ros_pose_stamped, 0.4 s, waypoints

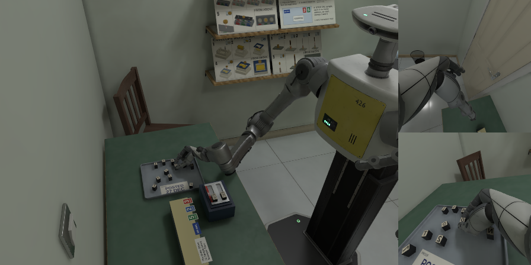R 609 -371 31, 75 -7 -66, -10 -100 0, 3, tips 16 37 134, 17 65 135, 7 48 73, -11 44 65. L 501 379 583, 68 -32 -66, -19 -94 27, 104, tips 9 10 133, 25 -112 135, 6 -113 135, -11 -113 131. Base. Camera 888 542 939, -31 -73 -61, -92 39 0
right_pose: {position: {x: 0.6087, y: -0.3711, z: 0.0313}, orientation: {x: 0.909, y: -0.045, z: 0.413, w: 0.019}}
right_gripper: {position: 0.0032}
right_thumb: {thumb_x: 0.0163, thumb_y: 0.0368, thumb_z: 0.1342}
right_index: {index_x: 0.0168, index_y: 0.0648, index_z: 0.1352}
right_middle: {middle_x: 0.0067, middle_y: 0.0477, middle_z: 0.0734}
right_ring: {ring_x: -0.0106, ring_y: 0.0437, ring_z: 0.0646}
left_pose: {position: {x: 0.5012, y: 0.3788, z: 0.5832}, orientation: {x: 0.910, y: -0.035, z: 0.380, w: 0.163}}
left_gripper: {position: 0.1037}
left_thumb: {thumb_x: 0.0088, thumb_y: 0.0099, thumb_z: 0.1331}
left_index: {index_x: 0.0249, index_y: -0.1125, index_z: 0.1348}
left_middle: {middle_x: 0.0065, middle_y: -0.1125, middle_z: 0.1353}
left_ring: {ring_x: -0.0114, ring_y: -0.1133, ring_z: 0.1313}
base: {forward: 0.0000, left: 0.0000, turn_left: 0.000}

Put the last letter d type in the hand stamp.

right_pose: {position: {x: 0.6060, y: -0.3634, z: 0.0756}, orientation: {x: 0.910, y: -0.012, z: 0.414, w: 0.008}}
right_gripper: {position: 0.0000}
right_thumb: {thumb_x: 0.0172, thumb_y: 0.0501, thumb_z: 0.1301}
right_index: {index_x: 0.0186, index_y: 0.0531, index_z: 0.1317}
right_middle: {middle_x: 0.0067, middle_y: 0.0478, middle_z: 0.0685}
right_ring: {ring_x: -0.0106, ring_y: 0.0448, ring_z: 0.0616}
left_pose: {position: {x: 0.5013, y: 0.3788, z: 0.5832}, orientation: {x: 0.910, y: -0.036, z: 0.379, w: 0.162}}
base: {forward: 0.0000, left: 0.0001, turn_left: 0.000}
